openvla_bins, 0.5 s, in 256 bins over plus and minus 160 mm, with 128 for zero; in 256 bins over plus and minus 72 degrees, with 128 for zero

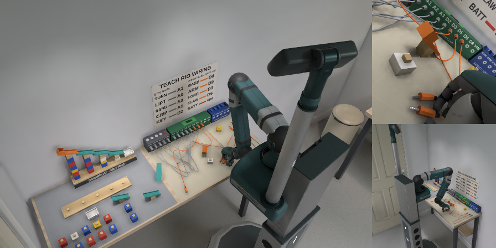R 227 211 1831, -2 70 72, -40 -66 63, 9, tips 18 30 106, 18 64 107, 7 44 74. Base. Camera 1449, 1 -70 -71

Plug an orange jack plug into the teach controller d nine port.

122 132 126 128 126 126 19 128 130 128 128 126 128 128 128 128 128 128 128
